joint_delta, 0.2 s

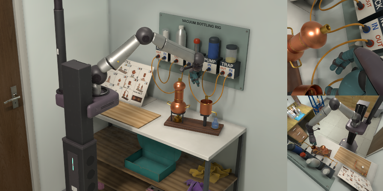R joints 47 50 7 66 -139 -60 56, 592 -335 314, 26 -17 -95, 58 81 2, 33, tips 15 22 124, 24 71 126, 6 71 125, -10 40 66, -22 39 59. Torso joints 846. Base. Camera -1631 -1690 1354, 72 57 -40, 63 -78 1

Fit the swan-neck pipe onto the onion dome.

R493377499690541581505501t500500500i500501500m500500500l500500500 B500500500
